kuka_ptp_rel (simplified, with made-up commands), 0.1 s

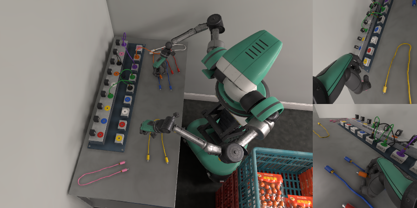R joints 90 134 -103 120 131 -38 -26, 291 -462 5, 7 47 -88, 99 -13 1, 11, tips 17 28 107, 18 66 108, 6 44 74, -10 40 66, -21 39 60. L joints 100 17 -70 74 81 -69 -21, 622 -49 176, 25 8 -96, -31 95 0, 11, tips 18 -28 106, 18 -65 108, 6 -44 74, -10 -40 66, -22 -39 60. Torso joints 192. Base. Camera 846 467 1412, -25 -45 -86, -86 51 -2

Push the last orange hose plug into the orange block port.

R: PTP_REL {A1 0.11, A2 0.68, A3 -0.27, A4 0.32, A5 0.05, A6 -0.17, A7 -0.45}
R: GRIP(11.4)
L: PTP_REL {A1 0.00, A2 0.04, A3 0.01, A4 0.07, A5 0.00, A6 0.00, A7 0.03}
L: GRIP(11.6)
